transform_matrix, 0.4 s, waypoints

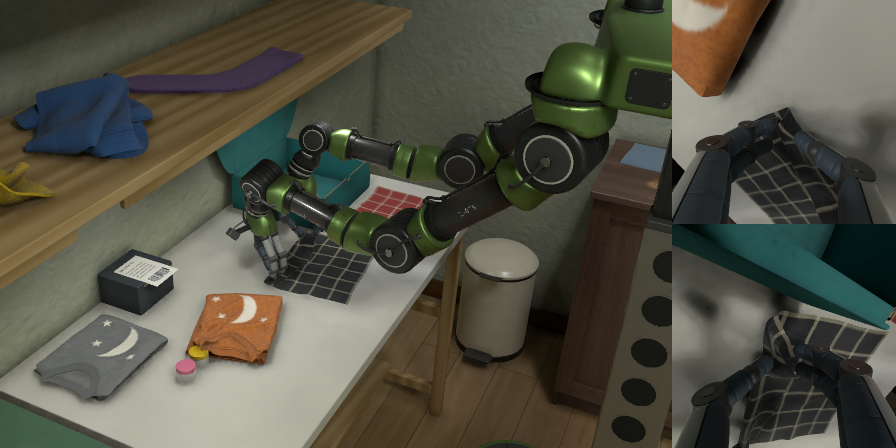R 705 -76 39, -25 0 -97, -85 -48 22, 22, tips 0 -20 145, 12 19 146, -12 19 146. L 692 111 39, -26 0 -97, 83 -52 -22, 21, tips 0 20 146, 12 -19 147, -12 -19 146. Base. Camera -133 1438 1040, 39 -78 -49, -89 -46 3
right matrix: 0.466 -0.848 -0.252 0.705 -0.877 -0.480 -0.003 -0.076 -0.118 0.223 -0.968 0.039; gripper: 0.022; thumb: 0.000 -0.020 0.145; index: 0.012 0.019 0.146; middle: -0.012 0.019 0.146
left matrix: 0.499 0.828 -0.256 0.692 0.856 -0.516 -0.002 0.111 -0.134 -0.218 -0.967 0.039; gripper: 0.021; thumb: 0.000 0.020 0.146; index: 0.012 -0.019 0.147; middle: -0.012 -0.019 0.146
base: 0.000 0.000 0.000

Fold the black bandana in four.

right matrix: 0.466 -0.848 -0.253 0.706 -0.877 -0.481 -0.003 -0.076 -0.119 0.223 -0.968 0.042; gripper: 0.041; thumb: 0.000 -0.031 0.145; index: 0.012 0.030 0.146; middle: -0.012 0.030 0.146
left matrix: 0.499 0.828 -0.255 0.693 0.856 -0.516 -0.002 0.111 -0.133 -0.218 -0.967 0.041; gripper: 0.041; thumb: 0.000 0.031 0.145; index: 0.012 -0.030 0.147; middle: -0.012 -0.030 0.146
